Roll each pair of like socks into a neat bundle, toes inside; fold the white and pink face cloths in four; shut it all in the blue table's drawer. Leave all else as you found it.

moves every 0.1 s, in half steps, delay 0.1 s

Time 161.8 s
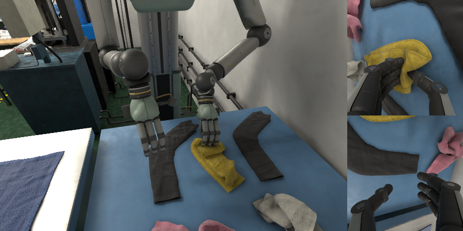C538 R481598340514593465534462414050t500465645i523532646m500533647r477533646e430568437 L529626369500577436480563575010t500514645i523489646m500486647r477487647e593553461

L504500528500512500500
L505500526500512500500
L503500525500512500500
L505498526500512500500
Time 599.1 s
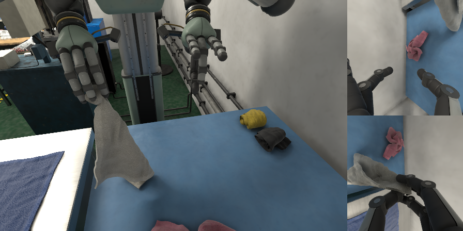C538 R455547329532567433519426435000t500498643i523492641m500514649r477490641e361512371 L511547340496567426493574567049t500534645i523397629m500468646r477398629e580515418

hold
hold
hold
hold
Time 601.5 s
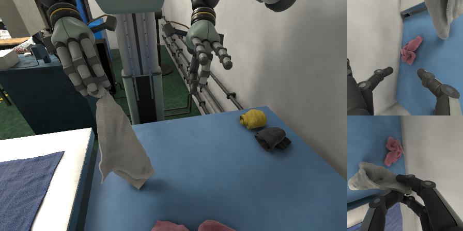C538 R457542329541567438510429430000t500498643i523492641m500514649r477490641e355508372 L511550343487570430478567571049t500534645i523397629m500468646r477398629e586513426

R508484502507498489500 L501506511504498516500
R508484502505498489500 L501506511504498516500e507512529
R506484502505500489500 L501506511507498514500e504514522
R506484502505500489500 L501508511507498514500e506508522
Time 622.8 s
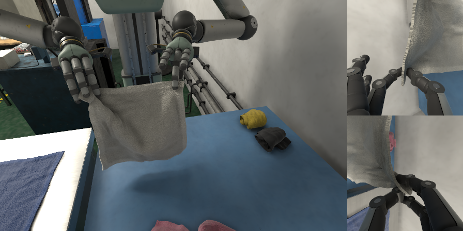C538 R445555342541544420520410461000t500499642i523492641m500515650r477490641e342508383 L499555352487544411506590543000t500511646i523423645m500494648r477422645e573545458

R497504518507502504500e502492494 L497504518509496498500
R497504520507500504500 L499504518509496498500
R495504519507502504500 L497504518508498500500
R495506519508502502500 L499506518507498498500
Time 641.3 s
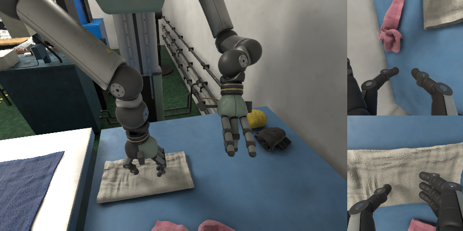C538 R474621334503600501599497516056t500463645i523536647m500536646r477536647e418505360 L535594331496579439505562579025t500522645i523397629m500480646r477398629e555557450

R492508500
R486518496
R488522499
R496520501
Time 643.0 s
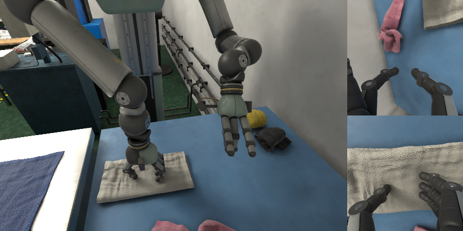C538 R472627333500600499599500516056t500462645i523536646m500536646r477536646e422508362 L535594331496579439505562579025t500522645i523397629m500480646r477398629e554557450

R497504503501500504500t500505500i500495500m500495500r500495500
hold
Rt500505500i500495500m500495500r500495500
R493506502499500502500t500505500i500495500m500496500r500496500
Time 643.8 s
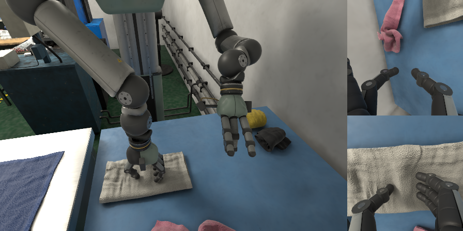C538 R473627333499600499599502516044t500468645i523529646m500530646r477530646e423508363 L535594331496579439506562579025t500522645i523397629m500480646r477398629e554557450

Rt500525491i500487497m500487497r500487497
Rt500519493i500489498m500489498r500489498
Rt500509499i500493500m500493500r500494500
Rt500499502i500498501m500497501
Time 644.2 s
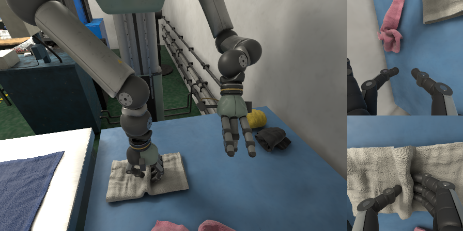C538 R473628333498600500599502516014t500488638i523518644m500520644r477518643e424509363 L535594331496579439505562579025t500522645i523397629m500480646r477398629e554557450

Rt500496504i500500502m500498501r500500502
Rt500495503
Rt500496503m500499501
Rt500496502i500501501r500501501
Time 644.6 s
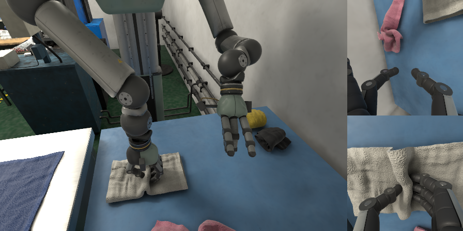C538 R473627333498600499599502516018t500483643i523517645m500519646r477518645e424508363 L535594331496579439505562579025t500522645i523397629m500480646r477398629e554557450

Rm500500501
Rt500497501
Rt500502500i500499500m500498500r500499501
Rt500510496i500495499m500493498r500495499
Rt500518492i500490497m500489497r500491497
Rt500519492i500490497m500489497r500490497
Rt500516493i500492498m500489497r500491498
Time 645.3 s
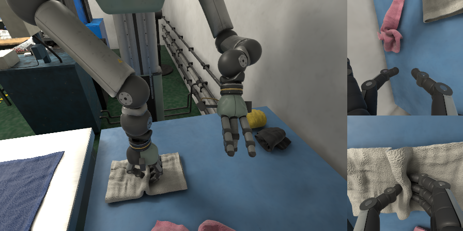C538 R473628333498600499599502516010t500489641i523512644m500517645r477513644e424508363 L535594331496579439505562579025t500522645i523397629m500480646r477398629e554557450

Ri500493499m500488497
Rt500513494i500493498r500493498
R497502503m500488497
Rm500487496r500493498
R495502503t500514494
Ri500493498
R495500503t500514493
Rt500514493r500493498
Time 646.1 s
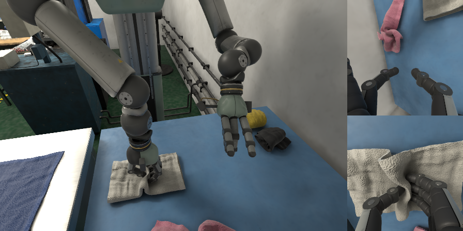C538 R473627333498600499599502516007t500492641i523509644m500516646r477510645e424508363 L535594331496579439505562579025t500522645i523397629m500480646r477398629e554557450

Ri500493497m500486495r500492497
Rt500515492i500493497
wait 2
R497482505
R496462507
R497454505
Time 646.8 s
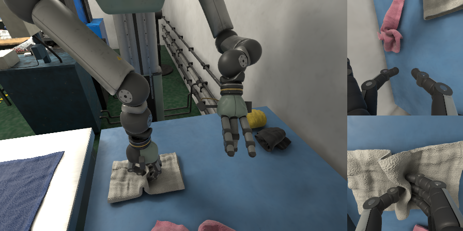C538 R472623334498600499599502516007t500492641i523508644m500516646r477509644e422505361 L535594331496579439505562579025t500522645i523397629m500480646r477398629e554557450

R494454507
R492452508498502499500
R491452512496504499500
R488456513494506498500
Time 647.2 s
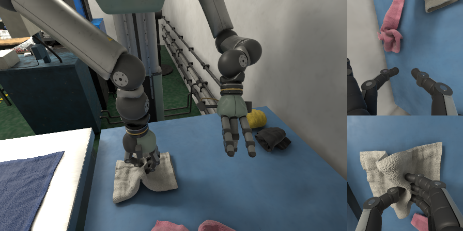C538 R471614335498600498599502514007t500492641i523508644m500516646r477509644e416499358 L535594331496579439505562579025t500522645i523397629m500480646r477398629e554557450

R487456511494506498500e476468489
R487456511496504499500
R489454511496504499500
R488456513496506499500
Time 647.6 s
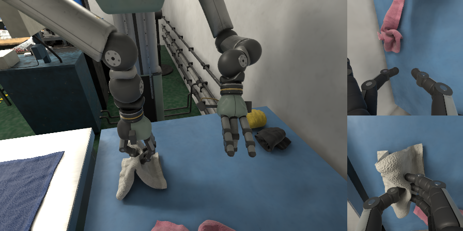C538 R469604337499600494599501511007t500492641i523508644m500516646r477509644e409492356 L535594331496579439505562579025t500522645i523397629m500480646r477398629e554557450

R486456513496506499500
R484458514494504498500
R481460518494504498500
R478460519496506499500
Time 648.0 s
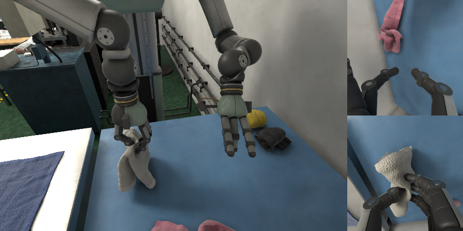C538 R466596340500599490600501507007t500492641i523508644m500516646r477509644e403486355 L535594331496579439505562579025t500522645i523397629m500480646r477398629e554557450

R478460519496506499500t500515493i500494498
R478460519494506498500e480472499
R479464517496506501500m500485495
R487478511t500515492i500493497
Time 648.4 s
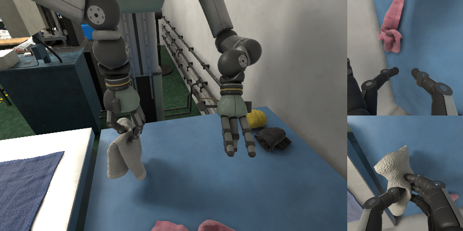C538 R462587344500599486600500502007t500492642i523508644m500517647r477509644e397481355 L535594331496579439506562579025t500522645i523397629m500480646r477398629e554557450

Rm500484495r500493497
R499498502500500500500
Rr500492497
hold
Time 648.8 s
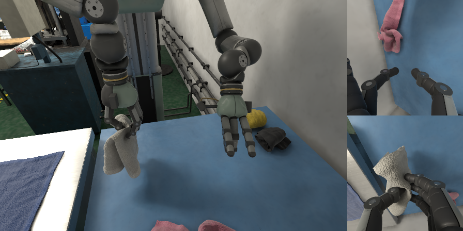C538 R461587344500599486600500502007t500492642i523508644m500516647r477509644e397480355 L535594331496579439506562579025t500522645i523397629m500480646r477398629e554557450

R497498503
hold
hold
hold
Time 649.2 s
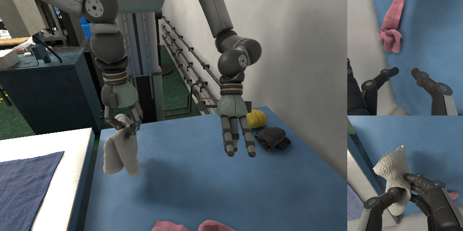C538 R461587344500599486600500502007t500492642i523508644m500516647r477508644e397480355 L535594331496579439506562579025t500522645i523397629m500480646r477398629e554557450

hold
hold
hold
hold
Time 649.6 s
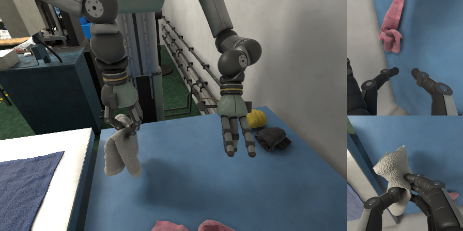C538 R461587344500599486600500502007t500492642i523508644m500516647r477508644e397480355 L535594331496579439506562579025t500522645i523397629m500480646r477398629e554557450

hold
hold
hold
hold
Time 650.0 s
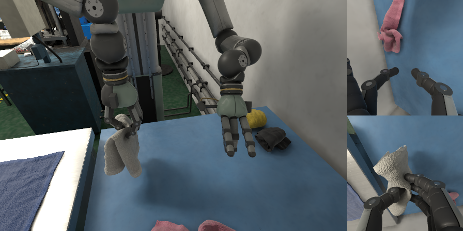C538 R461587344500599486600500502007t500492642i523508644m500516647r477508644e397480355 L535594331496579439506562579025t500522645i523397629m500480646r477398629e554557450

hold
hold
hold
hold
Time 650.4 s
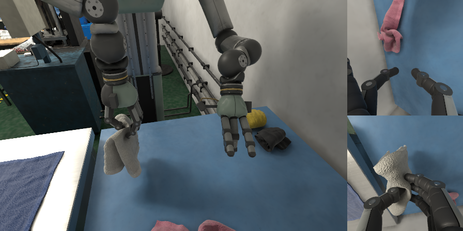C538 R461587344500599486600500502007t500492642i523508644m500516647r477508644e397480355 L535594331496579439506562579025t500522645i523397629m500480646r477398629e554557450

hold
hold
hold
hold
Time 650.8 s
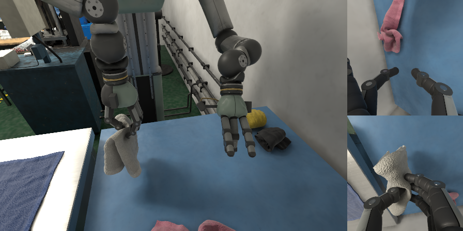C538 R461587344500599486600500502007t500492642i523508644m500516647r477508644e397480355 L535594331496579439506562579025t500522645i523397629m500480646r477398629e554557450

hold
hold
hold
hold
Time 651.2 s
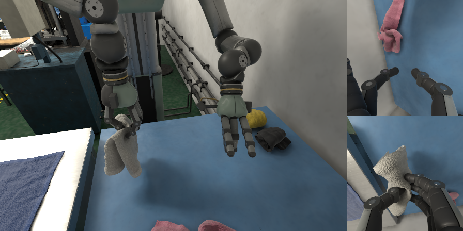C538 R461587344500599486600500502007t500492642i523508644m500516647r477508644e397480355 L535594331496579439506562579025t500522645i523397629m500480646r477398629e554557450

hold
hold
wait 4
R496500501498512493500
R492500500495524488500
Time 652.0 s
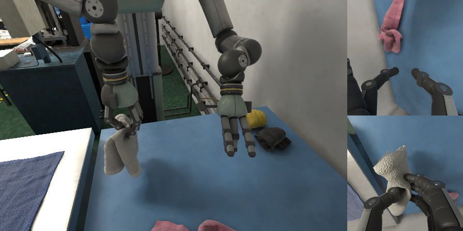C538 R461587344501599486600499499007t500492642i523508644m500516647r477508644e396481355 L535594331496579439505562579025t500522645i523397629m500480646r477398629e554557450

R488498499493528486500
R488498499495528486500
R490498499495528486500t500516492
R492498500495526486500
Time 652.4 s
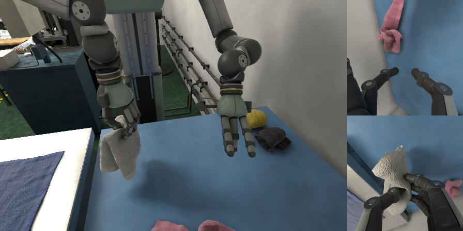C538 R459587343508598481597488479006t500492642i523507644m500516647r477508644e388483356 L535594331496579439506562579025t500522645i523397629m500480646r477398629e554557450

R490500499495526486500
R490500499495528486500t500515492
R492498500495528486500i500494498e472506503
R490498497493526486500t500514493r500493498e474506505
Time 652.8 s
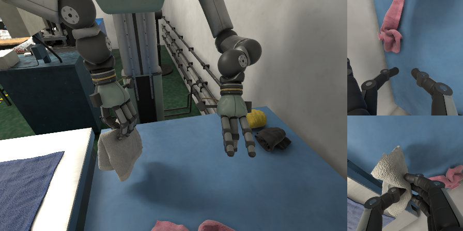C538 R458587342514596475589477460006t500493642i523507644m500516647r477508644e381485357 L535594331496579439506562579025t500522645i523397629m500480646r477398629e554557450

R490498499493526486500e477510508
R492498500495528486500t500513493
R492500500495528486500t500513494i500495498m500485495
R492500500495528486500t500512494r500494497
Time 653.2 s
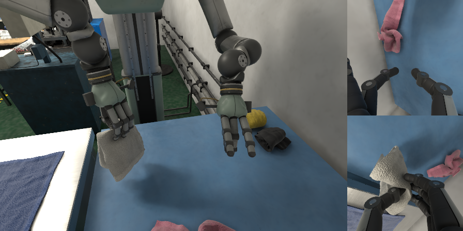C538 R456587342518593468576466445006t500492642i523506644m500516648r477508645e376488358 L535594331496579439506562579025t500522645i523397629m500480646r477398629e554557450

R492500500495526486500m500486495
R490500499495526486500t500511495i500496499r500495498
R490500499495526486500
R492498500495528486500t500510496i500497499m500487495
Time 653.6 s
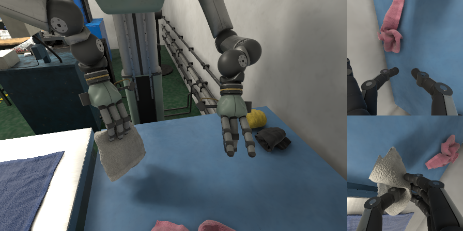C538 R454587341520590461560457433006t500492642i523506645m500516648r477508645e372491360 L535594331496579439506562579025t500522645i523397629m500480646r477398629e554557450

R492498500495528486500r500495498
R492498500493526486500t500509496m500487496e490508506
R492500500493526486500r500496498
R492502500495526486500t500508497i500497499m500488496
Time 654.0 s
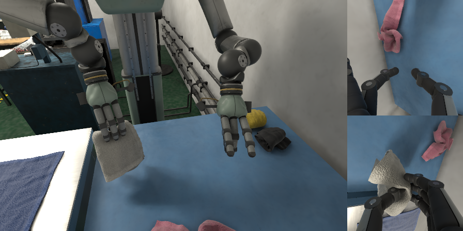C538 R453587340521586453541449424007t500492643i523507645m500516648r477508645e369494361 L535594331496579439506562579025t500522645i523397629m500480646r477398629e554557450

R491516504494518490500i500498499r500496499
R492528508491508494500t500507497r500496499
R491536510490504497500m500489496
R493538511490504497500t500506497i500498499r500497498
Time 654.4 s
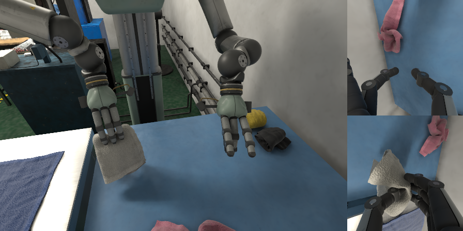C538 R451593341521582447531443424007t500492643i523507645m500516648r477509646e367499363 L535594331496579439506562579025t500522645i523397629m500480646r477398629e554557450

R493536511491504495500t500505498e496520507
R491534512491502495500m500490497r500497499e498512506
R493530519e501512504
R493530527m500489496e503512503
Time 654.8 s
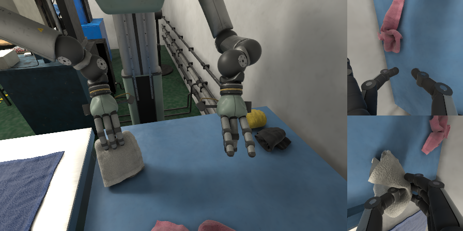C538 R450601343522579443529438427007t500492643i523507645m500516648r477509646e366503365 L535594331496579439506562579025t500522645i523397629m500480646r477398629e554557450

R493528527e508512502
R493528527m500490496e510512501
R493526527t500505499i500499500e510512501
R493524525t500504499r500498499e503516505
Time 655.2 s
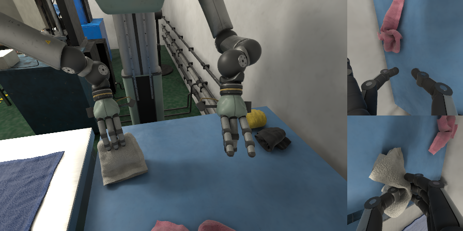C538 R448607349522579442529438427007t500491643i523508645m500516648r477509646e368506365 L535594331496579439506562579025t500522645i523397629m500480646r477398629e554557450

R495516517e498514506
R498504508500502500500e501508502
Rt500503499m500491497
hold
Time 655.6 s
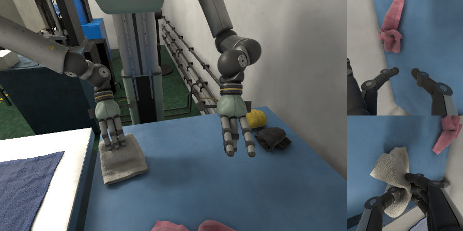C538 R448609351522579442528438427007t500491643i523508646m500516648r477509646e368508365 L535594331496579439506562579025t500522645i523397629m500480646r477398629e554557450

Rt500502499r500499499
Ri500499499m500492497
Rt500502500i500499500
Rt500503499m500492497
Rt500504499i500498500m500491497r500497500
Ri500498499
Ri500506499r500507500
Ri500507500
Ri500508501r500507500
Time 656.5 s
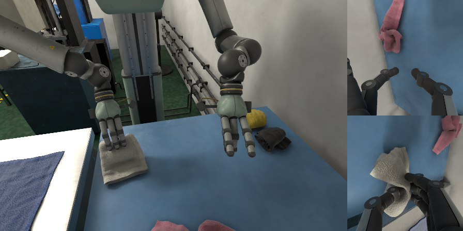C538 R448609351522579442528438426007t500491644i523511646m500516648r477511646e368508365 L535594331496579439506562579025t500522645i523397629m500480646r477398629e554557450

Ri500510501r500509501
Ri500510501r500510501
Ri500509501r500510501
Ri500510501r500510501
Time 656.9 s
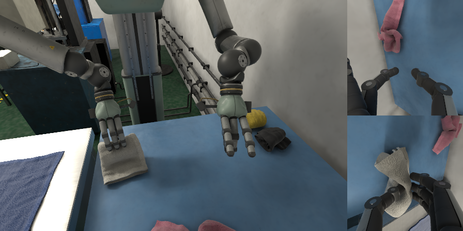C538 R448609351522579442528438426007t500491644i523522647m500516648r477522647e368508365 L535594331496579439506562579025t500522645i523397629m500480646r477398629e554557450

Ri500510500r500510500
Ri500509500r500510500
Ri500509500r500509500
Ri500510499r500509499
